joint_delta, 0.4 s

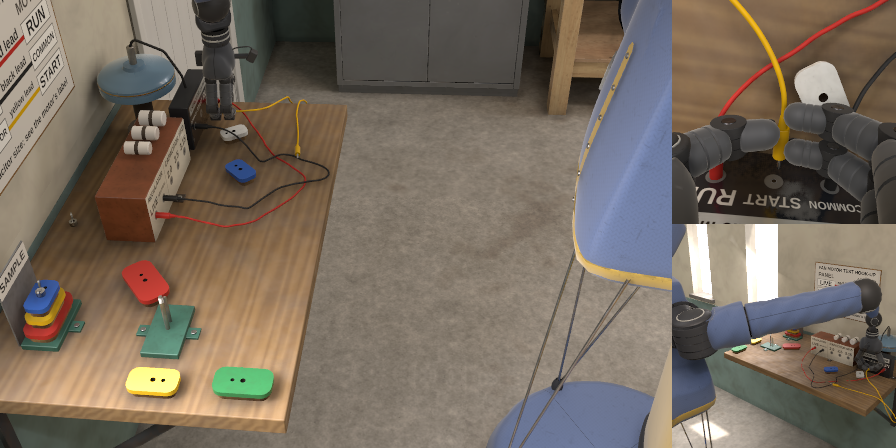R joints 101 28 -119 71 -70 16 30, 947 -278 49, 1 1 -100, -22 98 0, 3, tips 0 -15 159, 15 9 160, -15 11 160. Torso joints 626. Base. Camera 233 1197 1057, 23 -73 -64, -96 -27 -4

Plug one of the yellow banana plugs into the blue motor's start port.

R491488503469504503501497t500506497i500495497m500495497 B500500500
